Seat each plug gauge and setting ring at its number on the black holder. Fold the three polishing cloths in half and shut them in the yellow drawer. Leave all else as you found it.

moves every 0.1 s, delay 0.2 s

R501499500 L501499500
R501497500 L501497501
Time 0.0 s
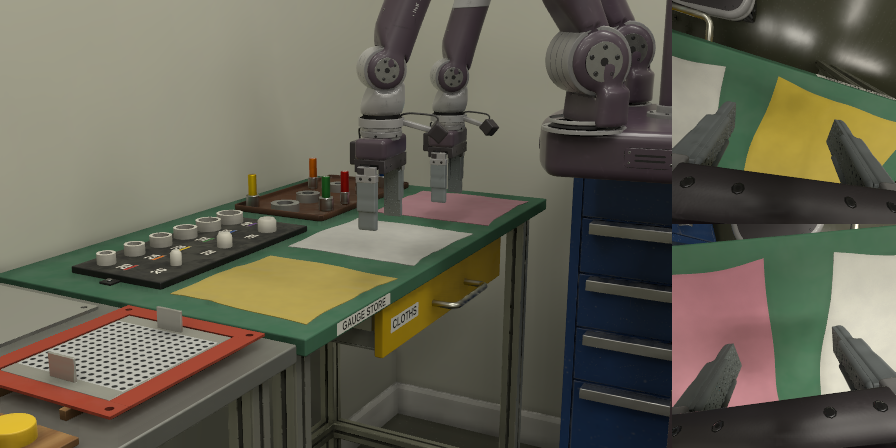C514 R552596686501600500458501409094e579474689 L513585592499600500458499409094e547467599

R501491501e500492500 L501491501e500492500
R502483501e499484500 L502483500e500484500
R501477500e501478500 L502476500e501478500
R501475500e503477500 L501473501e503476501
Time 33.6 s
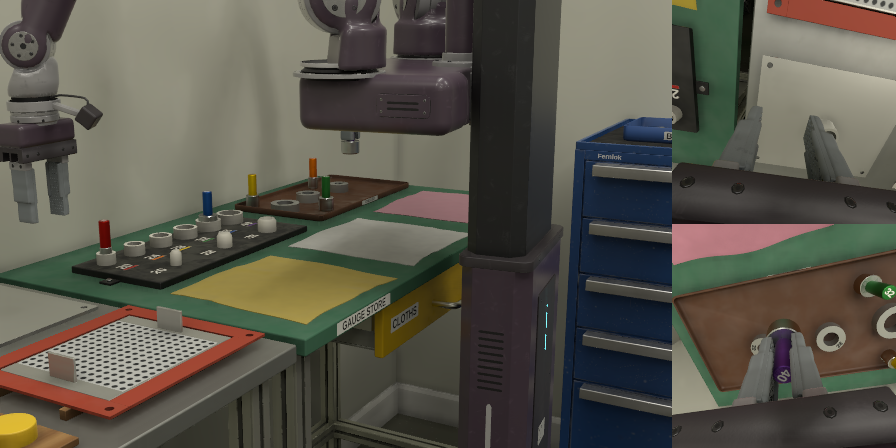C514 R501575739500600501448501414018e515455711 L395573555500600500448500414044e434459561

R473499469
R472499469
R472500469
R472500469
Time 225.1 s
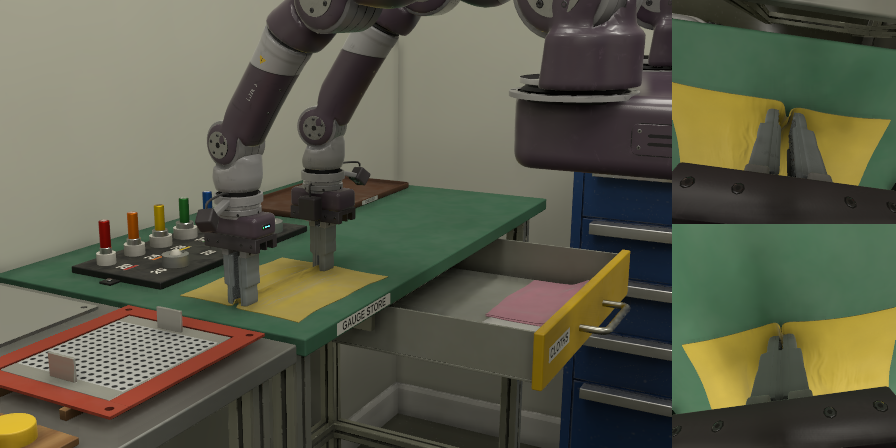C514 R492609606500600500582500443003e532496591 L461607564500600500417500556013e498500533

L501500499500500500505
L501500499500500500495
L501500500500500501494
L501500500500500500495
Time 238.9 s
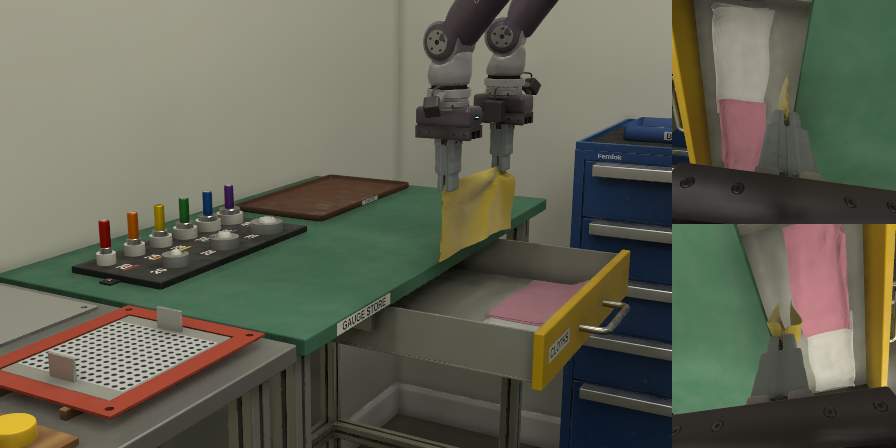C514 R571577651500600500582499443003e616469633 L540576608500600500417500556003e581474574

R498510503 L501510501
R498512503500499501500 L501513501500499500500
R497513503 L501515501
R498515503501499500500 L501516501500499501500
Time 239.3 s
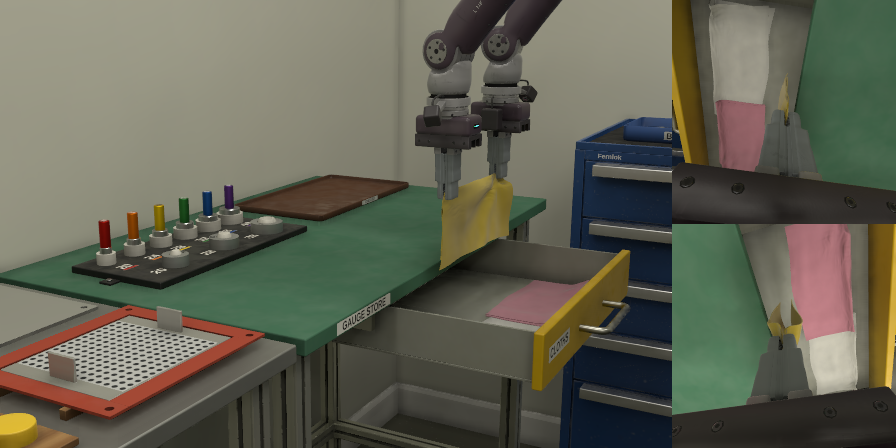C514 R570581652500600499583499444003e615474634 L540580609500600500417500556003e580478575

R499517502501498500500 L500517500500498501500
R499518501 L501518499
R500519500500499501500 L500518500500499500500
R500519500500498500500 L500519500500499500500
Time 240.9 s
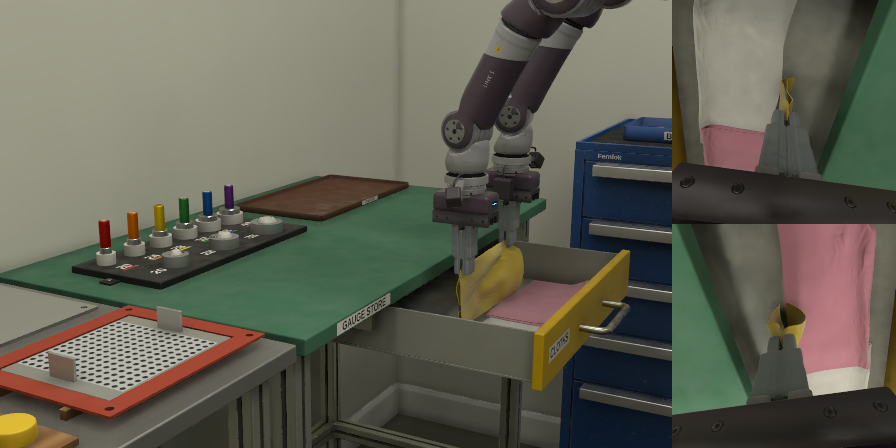C514 R577611648500600500586500448003e611494634 L549611604500600500414500552003e580497577

R514512492 L513512491500499500500
R515512492 L513512491
R514513492 L514512491
R514513492 L514512492
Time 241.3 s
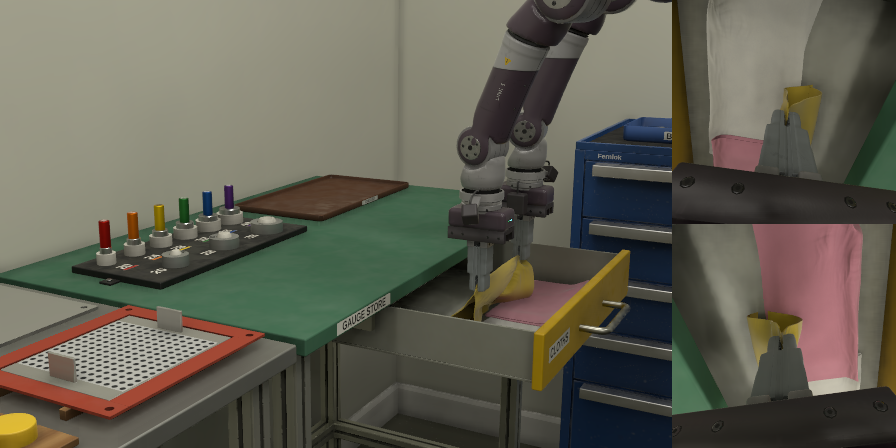C514 R583618644500600500586500448003e611497634 L555617600500600500414500551003e581499577

R514512492 L514512492
R513511493 L513512492
R513511493 L513511492
R513511493 L512510492
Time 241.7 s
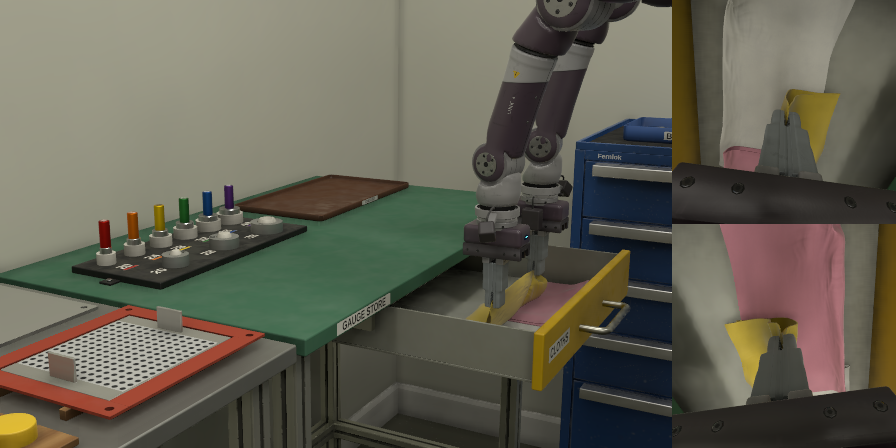C514 R589624641500600500586500448003e611500633 L561623597500600500414500551003e582502578

R512510493 L511510492
R510509494 L510509494
R509508495 L509507495
R507506496 L507505495
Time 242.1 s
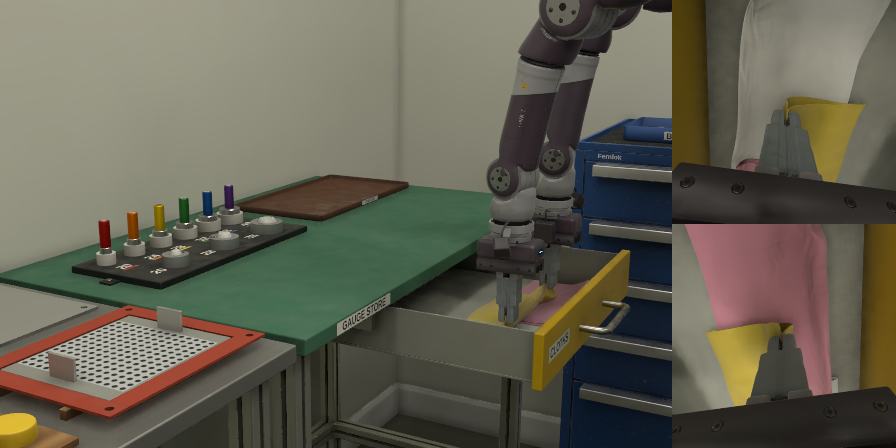C514 R593628638500600500586500448003e611504631 L565627594500600500414500551003e583505578

R506504497 L506505496
R505503498 L504503497
R504502499 L503501498
R502500499
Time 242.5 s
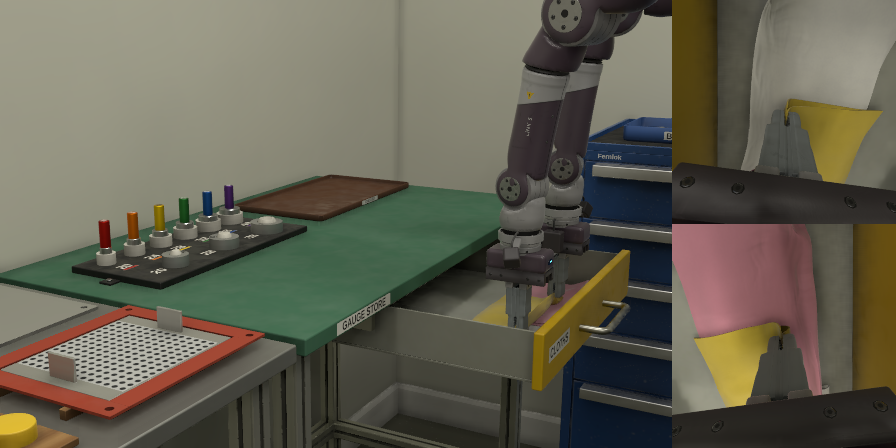C514 R596631636500600500586500448003e612505631 L568630593500600500414500551003e584507578

hold
hold
hold
R501499500500500500520 L500499499500500500519
hold
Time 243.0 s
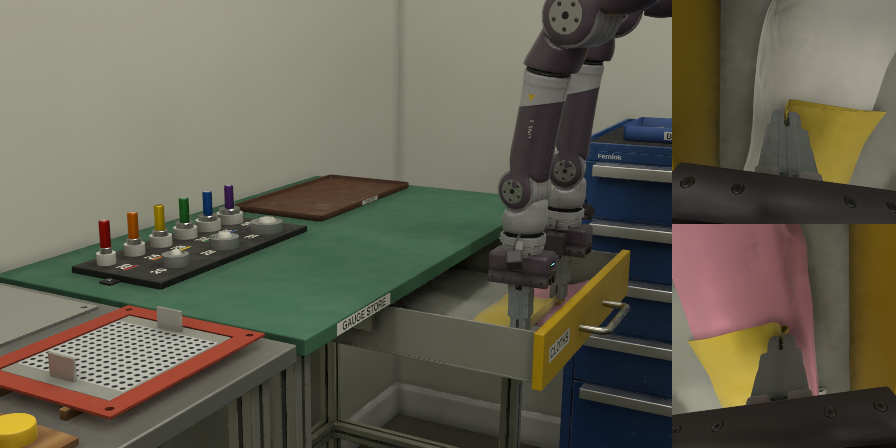C514 R596631636500600500586500448003e612506631 L568630593500600500414500551003e584507578

hold
hold
R503499499 L503500498
R507500496 L507500496
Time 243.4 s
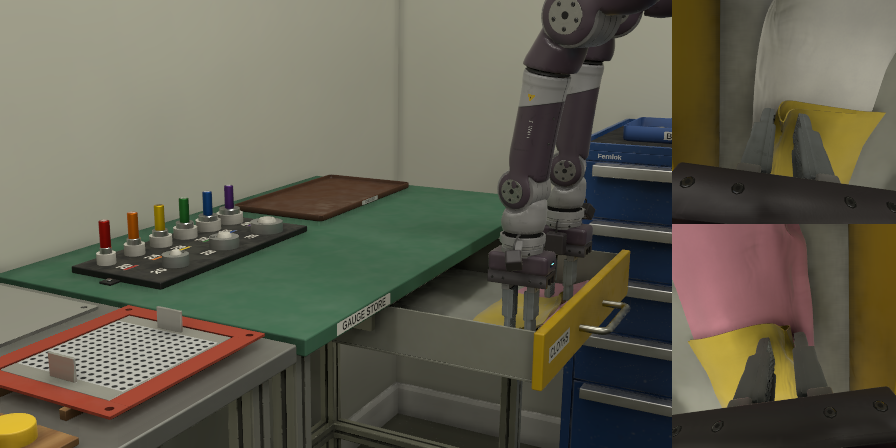C514 R596631636500600500586500448023e612506631 L568631593500600500414500551022e584507578

R509500494 L510499495
R510499494 L511498494
R510496494 L510496494
R508491495 L508492495
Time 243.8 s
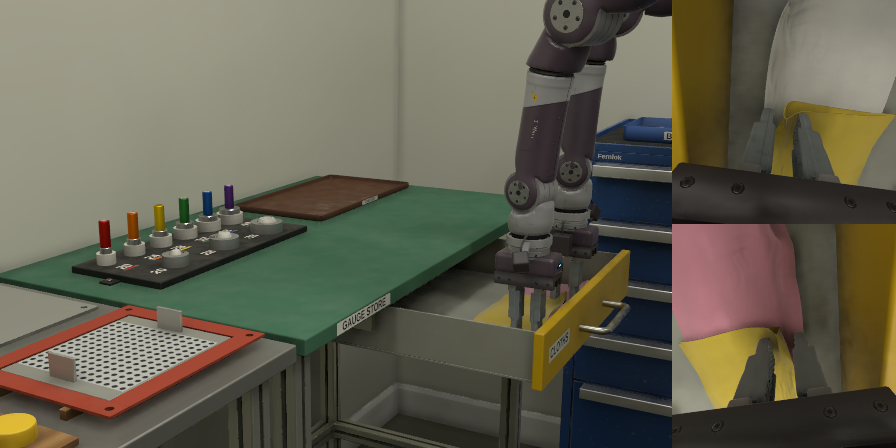C514 R600631634500600500586500448023e612505630 L572630590500600500414500551022e585506578

R505486497 L505486497
R503479498 L503479499
R502475499 L501475500
R501473500 L501473499
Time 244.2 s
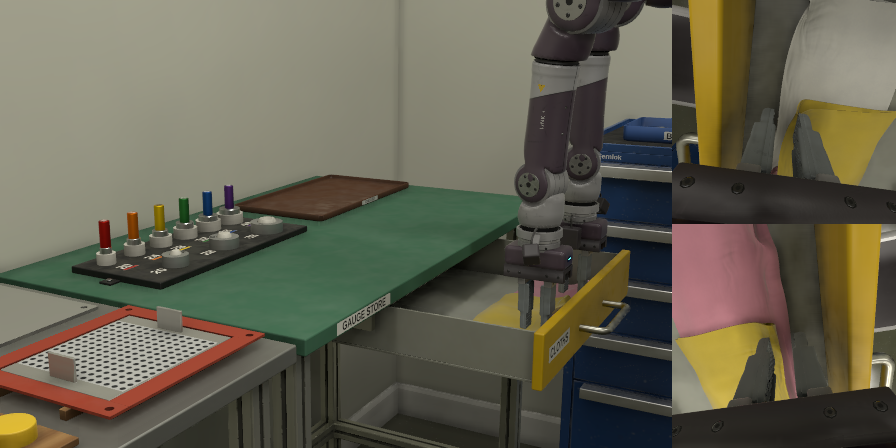C514 R602626633500600500586500448023e612499630 L574625589500600500414500551022e586500578

R501479500 L501479499
R501490499 L501490500
hold
hold
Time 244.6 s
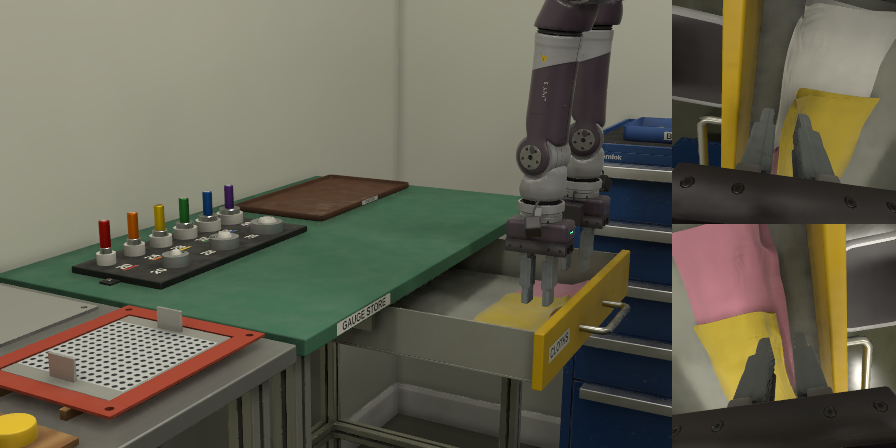C514 R602617633500600500586500448023e612491630 L574616589500600500414500551022e586492577

hold
hold
R501497500 L501496499
R501495500 L501493499
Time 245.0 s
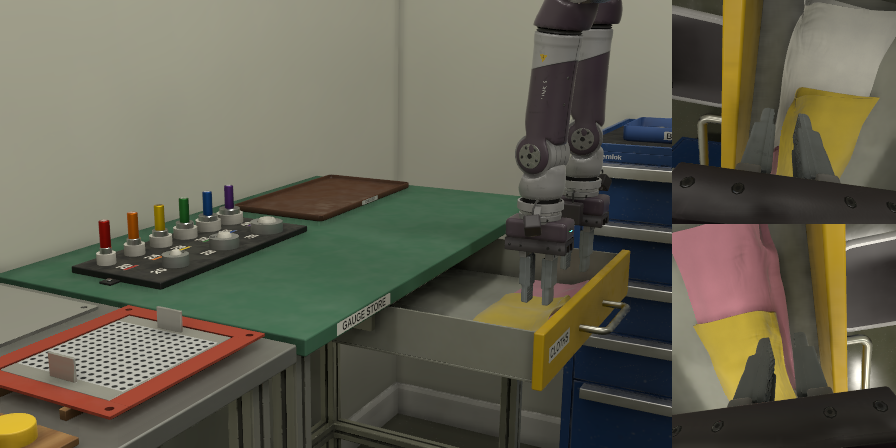C514 R602617633500600500586500448023e612491629 L574616589500600500414500551022e586492578

R500492500 L502488500
R500489499 L505483500500500500495
R501485499 L513483499
R502483500 L521486499500500500490
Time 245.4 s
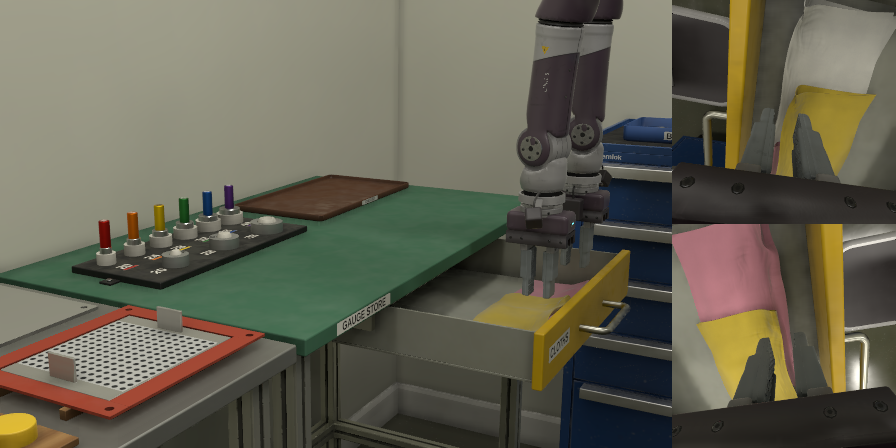C514 R602613633500600500586500448023e612488629 L575611589500600500414500551017e587487577

R502482501 L526491499
R502481502 L530496500500500500496
R502481505 L532499499
R504482508 L531500499499500500494
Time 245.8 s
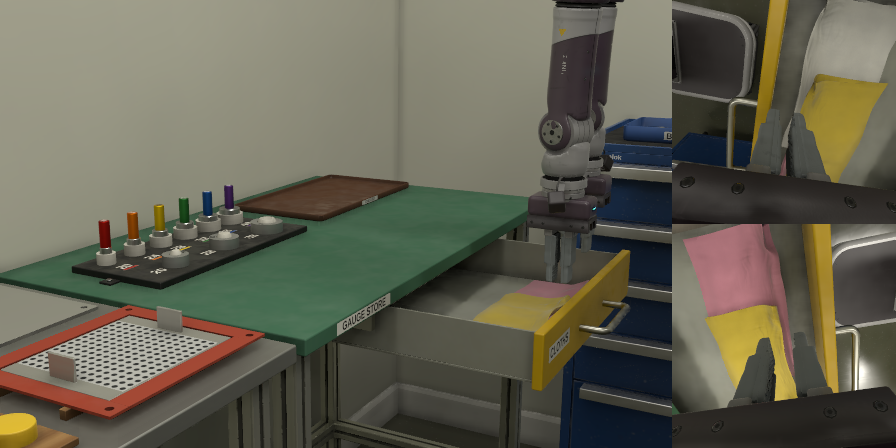C514 R602606633500600500586500448023e614480629 L586608589500600500414500551006e593482580

R505484510e505492504 L531500499e516499517
R506486513e505494504 L531499500e518499516
R507489515 L530499500
R508491515 L530501499
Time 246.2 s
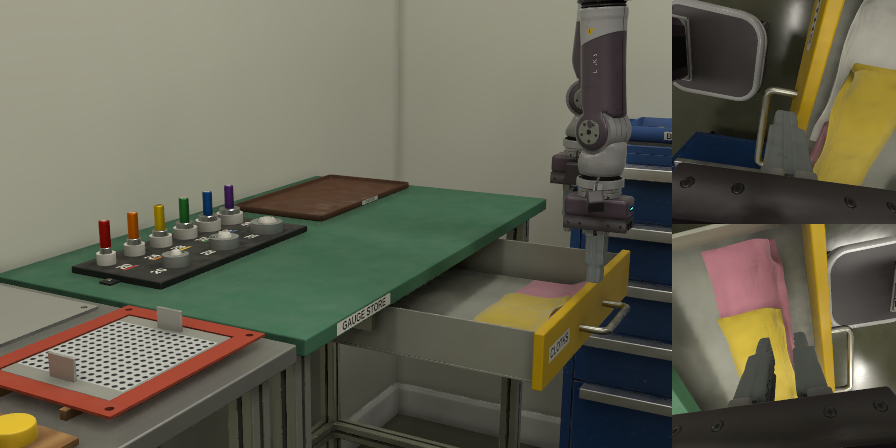C514 R604600638500600500586500448023e617473632 L599608589500600499414500551000e602481587

R508491516 L528506500501501500500
R508492516 L524513500
R507493516 L515522499
R507493517 L506527499
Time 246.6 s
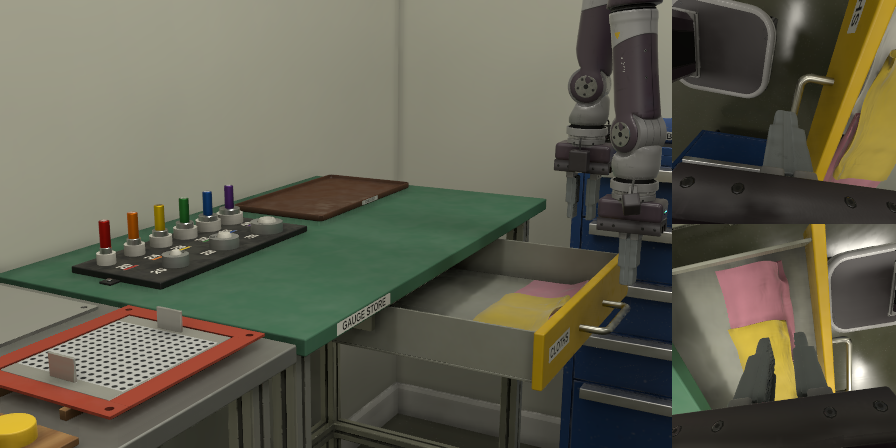C514 R607596645500600500586500448023e621470638 L612611589499600500414499552000e612484591

R507494516 L501528500
R506494514 L499526500
R506494512 L499522499
R505495509 L499518499
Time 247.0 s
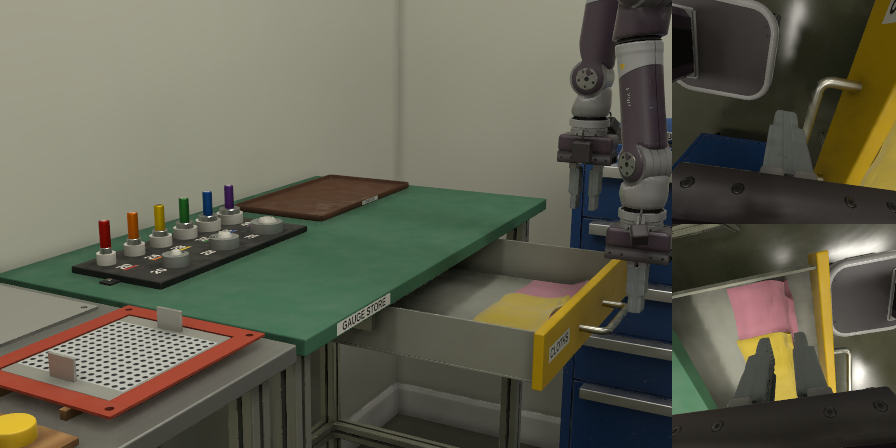C514 R610594652500600500586500448023e625468643 L613624590500600500414500552000e612497593

R504496506 L500513499
R502497504 L500507499
L500503500
hold
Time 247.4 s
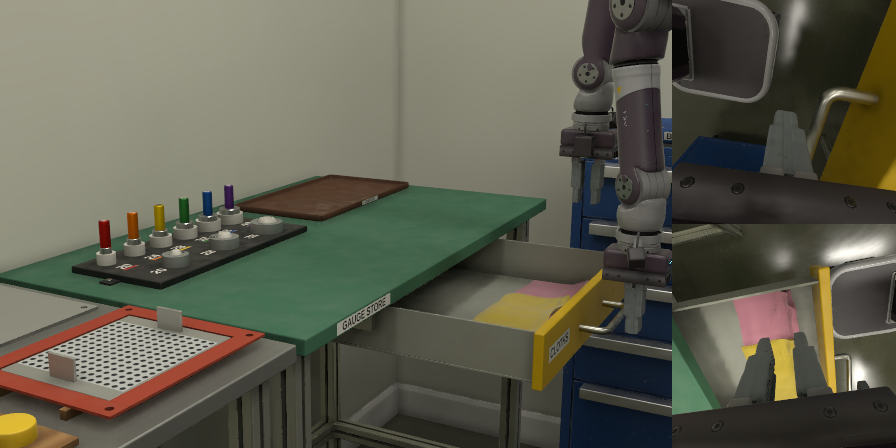C514 R612592656500600500586500448023e627467646 L613630590500600500414500552000e612503592

hold
R501499499
hold
L500499499
R500499499 L499498500500499500500
L497498501
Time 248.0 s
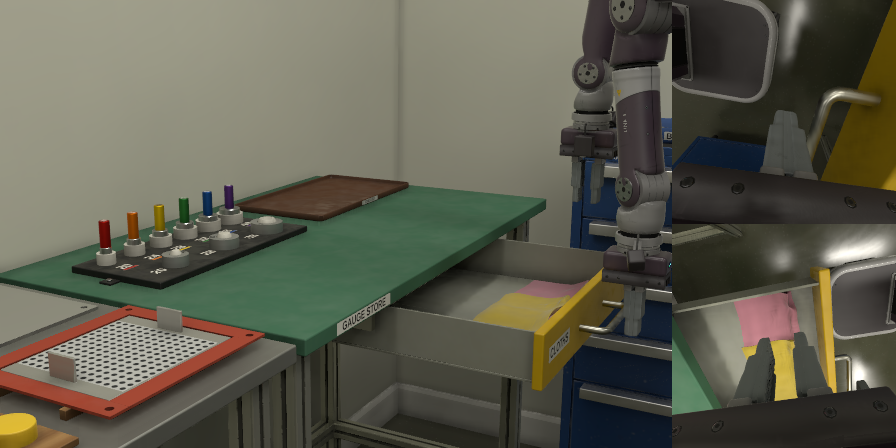C514 R612592656500600500586500448023e627467646 L612630590500600500414500552000e612504592

L494499502
L492500504
L491500505
L490499505
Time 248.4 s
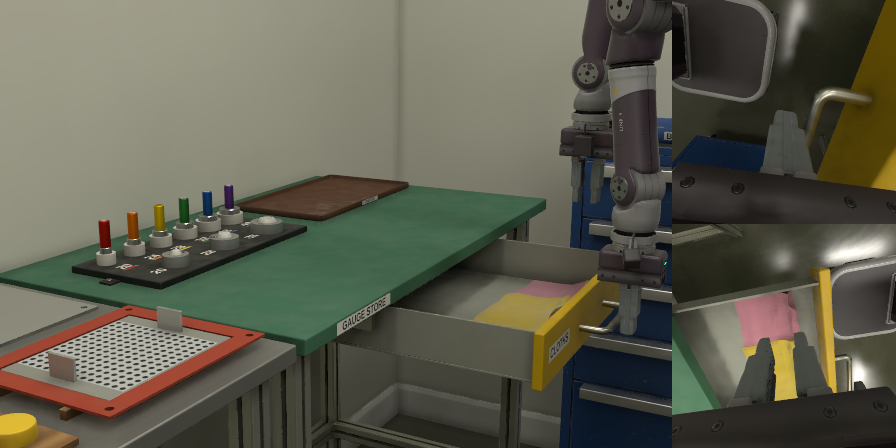C514 R612592656500600500586500448023e627467646 L610630591500600500414500551000e610503592

L488499507
L485499509
L483499510
L483499510
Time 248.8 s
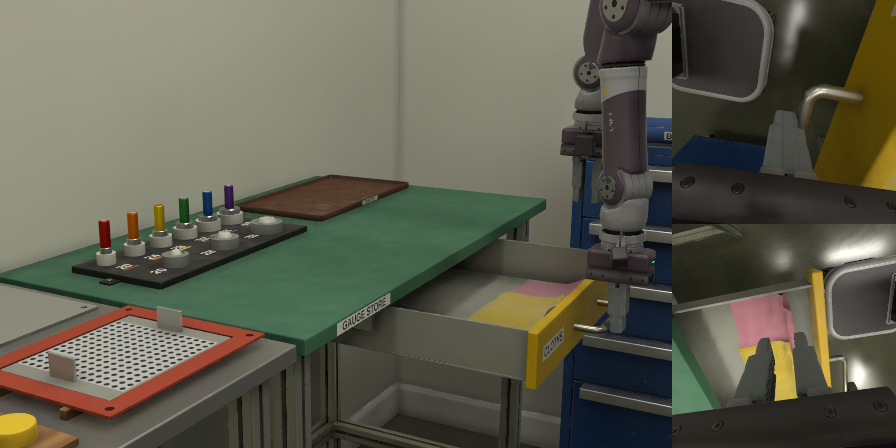C514 R612592656500600500586500448023e627467646 L606630594500600499414501551000e607503591

L483499510
L483499511
L483499510e495503493
L483499511e496503491
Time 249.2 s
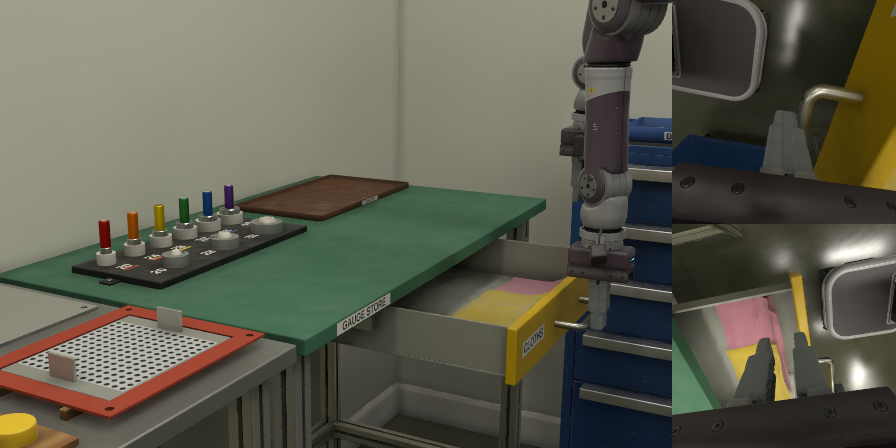C514 R612592656500600500586500448023e627467646 L598630598501600499414501551000e603504591

L483500511
L482500511
L482500512
L483500511
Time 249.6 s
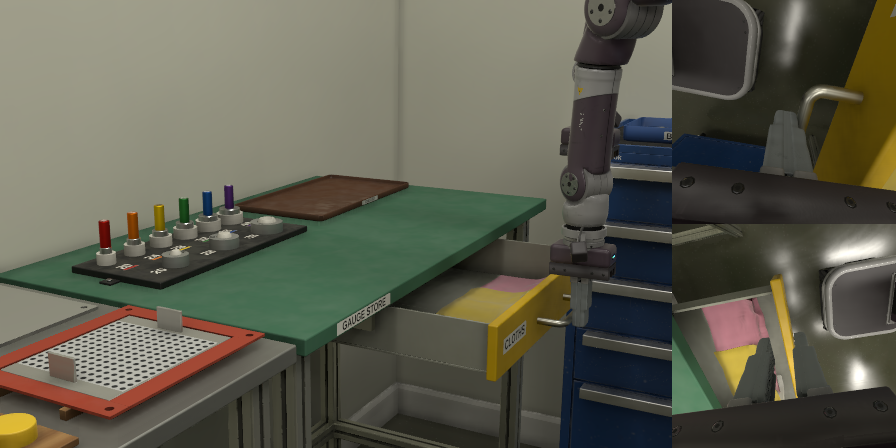C514 R612592656500600500586500448023e627467646 L592630601500600499414501551000e600505588

L483500511
L483500512
L483500512
L482500512503501502500
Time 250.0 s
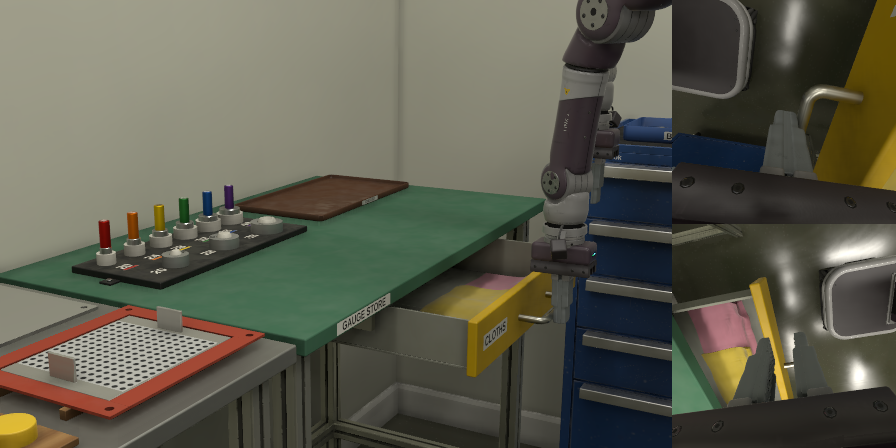C514 R612592656500600500586500448023e627467646 L586630605500600499414501551000e598507588

L482500512504501504500
L482501512504500505500
L483501512504500505500
L483501512504501505500
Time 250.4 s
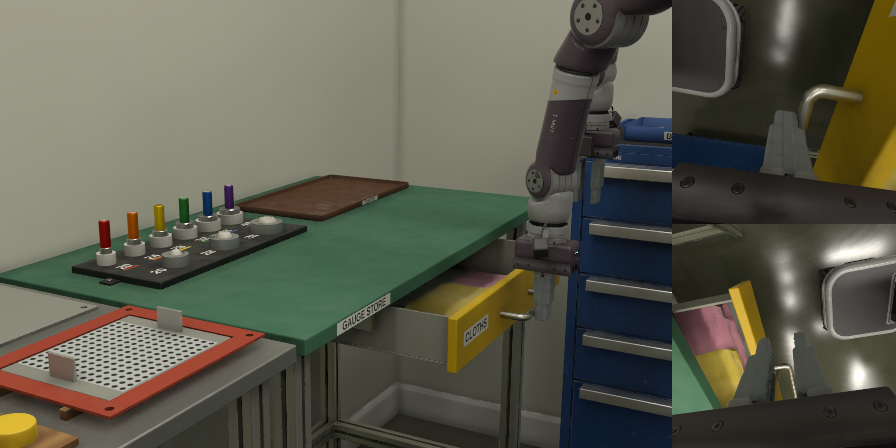C514 R612592656500600500586500448023e627467646 L578630610495600502414495551000e596508587

L482501512504501505500
L483501512504500505500
L483501512504500505500
L483500511504501505500
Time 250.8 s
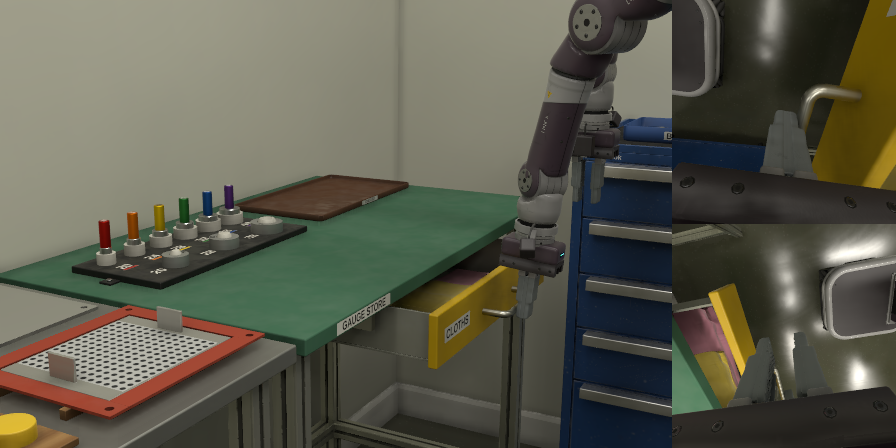C514 R612592656500600500586500448023e627467646 L572630613489599505414488550000e595511586

L483500511504501505500
L485500510503500505500
L486500510503500504500
L487500509503501503500
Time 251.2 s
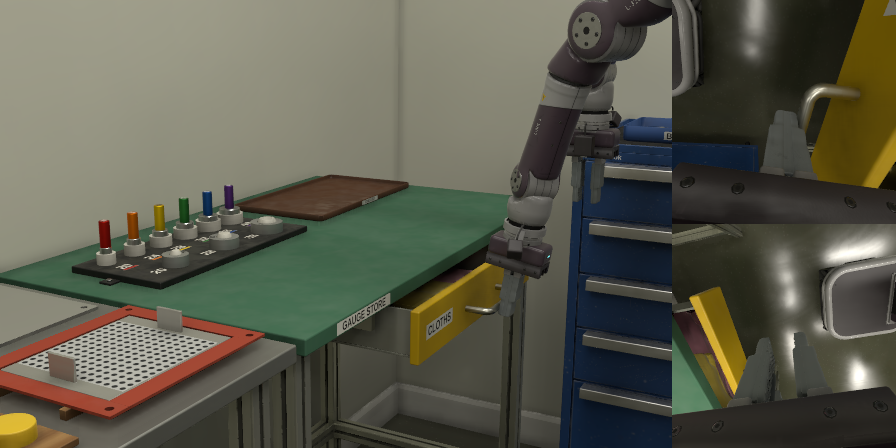C514 R612592656500600500586500448023e627467646 L565631617482598509416480550000e595513585

L488500509503501503500
L490500507
L492499506
L494499505
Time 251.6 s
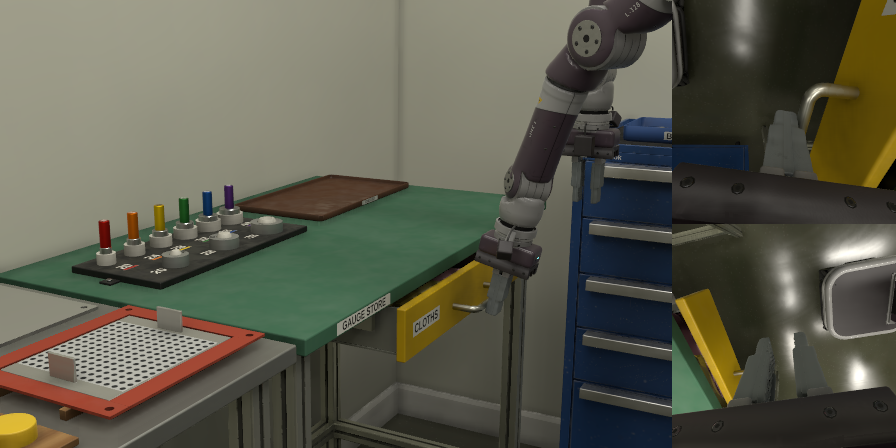C514 R612592656500600500586500448023e627467646 L561631620479597511417476550000e594516584

L496499504
L497499503
hold
hold
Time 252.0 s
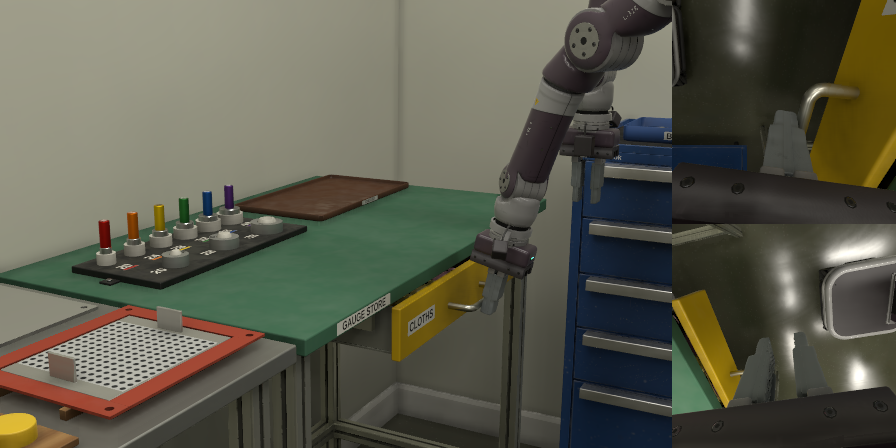C514 R612592656500600500586500448023e627467646 L560631621480597511416477550000e594516584

hold
L496499504
L494499505
L494499505
L495499504
L494499505
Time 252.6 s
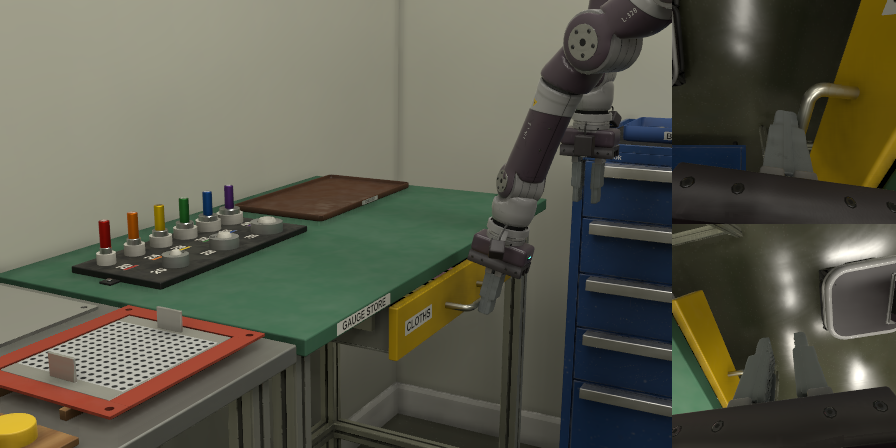C514 R612592656500600500586500448023e627467646 L559631621480597511416477550000e593517585

L494499505
L494499505
L495499504
L495499504
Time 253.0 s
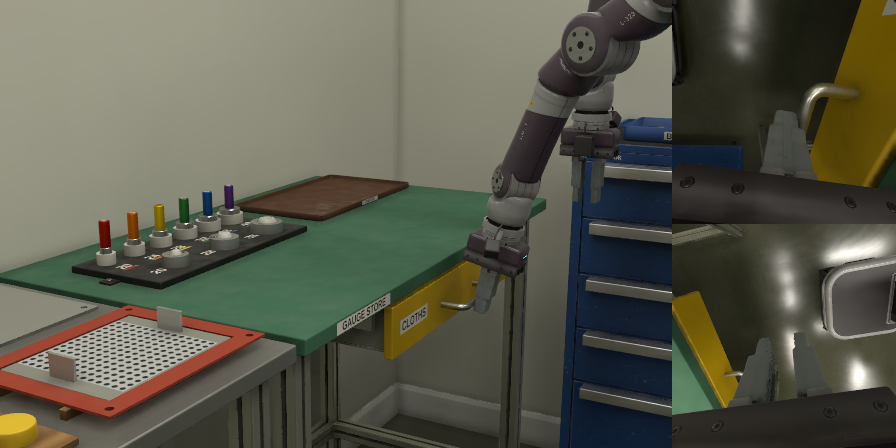C514 R612592656500600500586500448023e627467646 L557631622479597511416477550000e593518585

L495499504
L495499504
L496499504
L496499504
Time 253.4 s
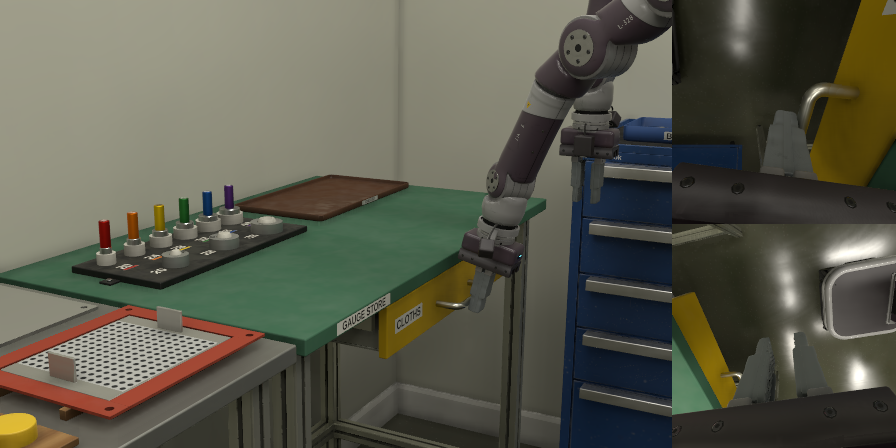C514 R612592656500600500586500448023e627467646 L554631624479597512417476550000e592519585

L497499503
L496498503
L495498504
hold
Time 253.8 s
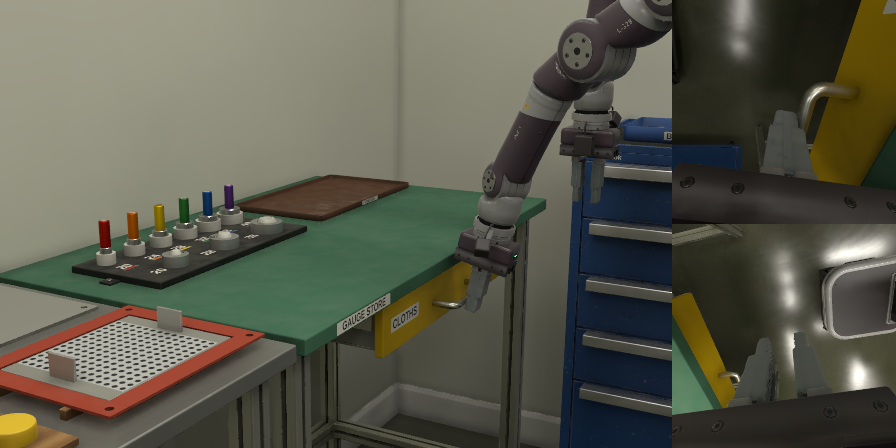C514 R612592656500600500586500448023e627467646 L554631624480597511417477550000e592520584

hold
L499498502
R500499500500500500509 L504497498
R500499499 L513494492
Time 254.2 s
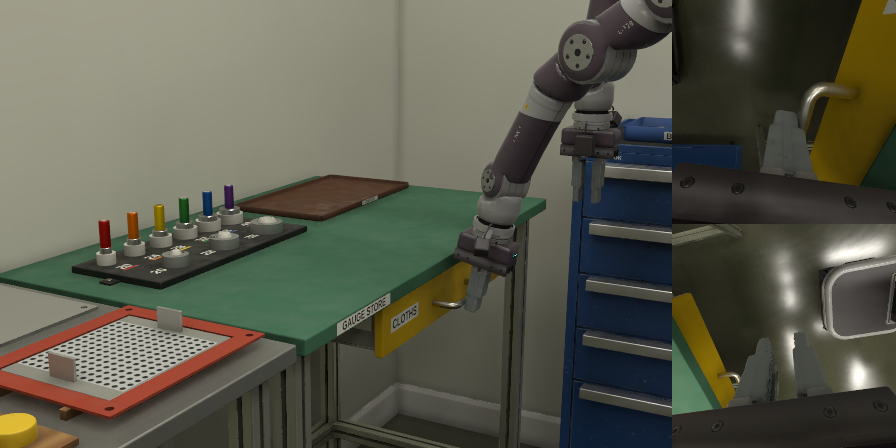C514 R612592656500600500586500448023e627467646 L554631624480597511416477550000e592520584

R501499499500500500516 L522491485
L524486480499500499500
R502498498501500500509 L522481475498500497511
L516477474498500496500
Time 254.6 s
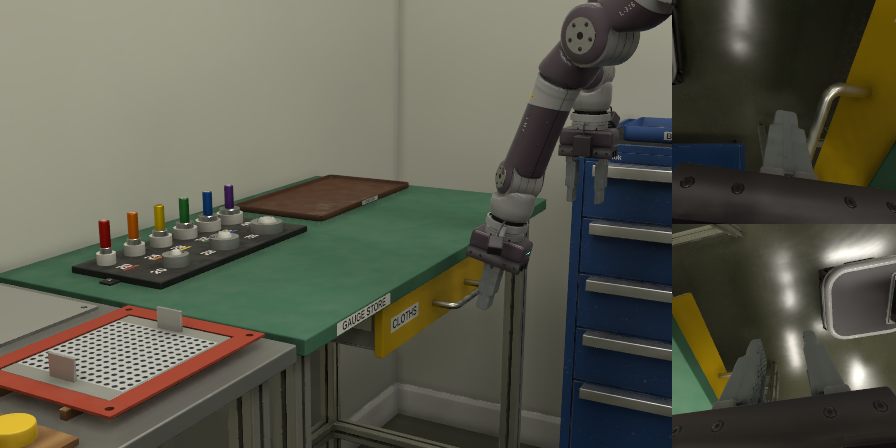C514 R612592656500600500586500448040e627467646 L561627619480597512417476550000e594511584

R500499499500500500509 L510474474498500495527
L507471473497500495500
R500500499500500500509 L506470474497500495520
L506470474496500495500
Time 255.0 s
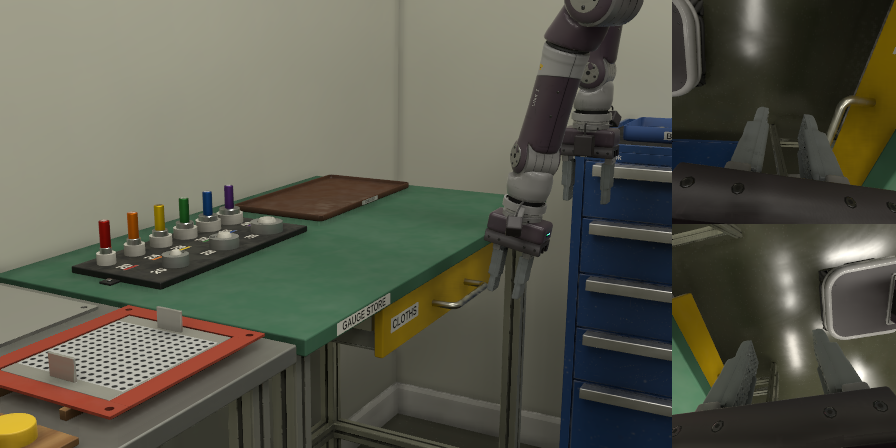C514 R612592656500600500586500448058e627467646 L566616608486599509415483551032e592496582

R501499499500500500510 L506470474496500495520
L506471474497500495500
R500499500500500501508 L505471475497500495515
L504473477497500495500
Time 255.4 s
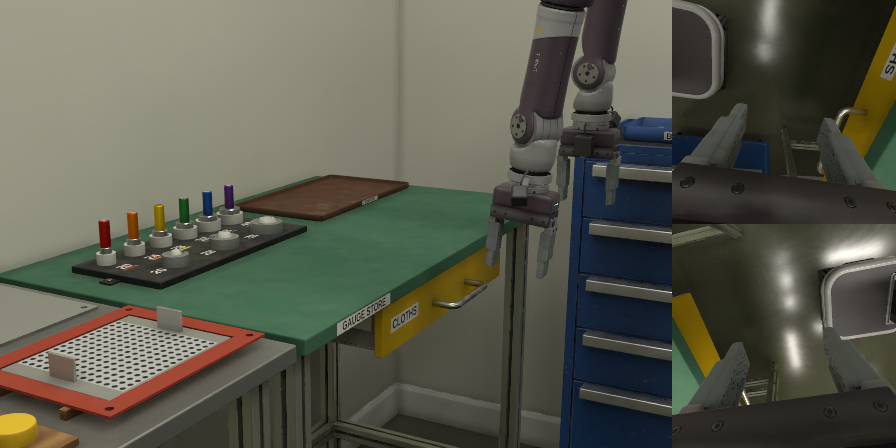C514 R612592656500600500586500448085e627467646 L568602596493600505415492551086e587480579

R501499499500499500510 L504477480497500496506
L504483485498500497500
L502489491499500498500
L501494495
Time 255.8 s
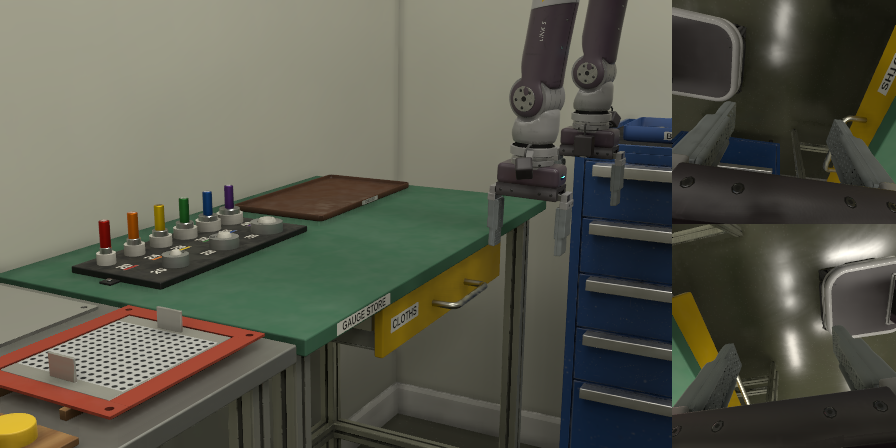C514 R612592656500600500586500449094e627467646 L569593589498600502414497552094e586470574

L501498498499500499500
hold
hold
hold
